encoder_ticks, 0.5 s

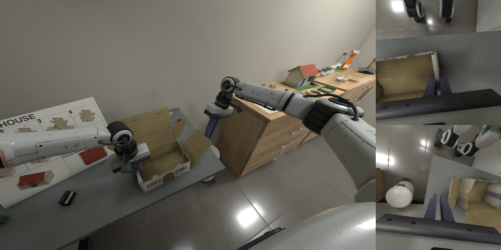R joints 79 50 -81 73 -79 85 -166, 533 -288 96, -5 31 -95, -14 94 31, 12. L joints 93 16 -114 85 -85 67 -104, 478 65 21, 0 1 -100, -15 99 1, 9. Torso joints 361. Base. Camera 148 -31 540, 72 -28 -64, -36 -93 0
2952,2614,1128,2880,1146,3012,156,12,3109,2235,748,3018,1085,2814,861,9,361,0,0,2048

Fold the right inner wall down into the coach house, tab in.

2942,2608,1125,2882,1139,2999,162,12,3101,2231,745,3009,1083,2810,858,7,360,0,0,2048
